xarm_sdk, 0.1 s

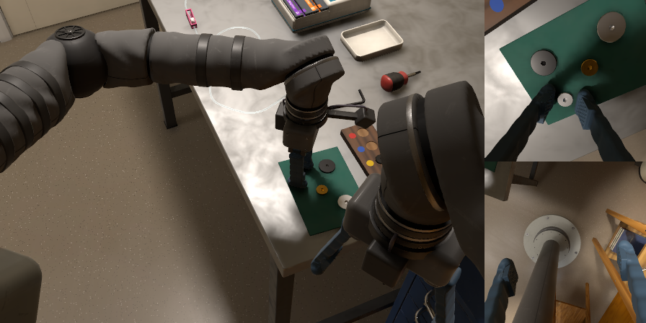R 399 -115 276, 0 0 -100, 19 -98 0, 124. L 595 177 18, 0 0 -100, -87 -50 0, 27. Camera 140 -214 847, 38 46 -80, 75 -67 -3
right.set_servo_cartesian([399.3, -114.7, 276.0, -179.9, 0.0, 10.9])
right.set_gripper_position(850)
left.set_servo_cartesian([595.3, 176.6, 17.6, 180.0, -0.2, -60.1])
left.set_gripper_position(185)

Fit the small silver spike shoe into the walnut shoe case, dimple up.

right.set_servo_cartesian([399.6, -114.8, 275.9, -179.9, 0.0, 10.9])
left.set_servo_cartesian([595.3, 176.6, 14.6, 179.9, -0.1, -59.7])
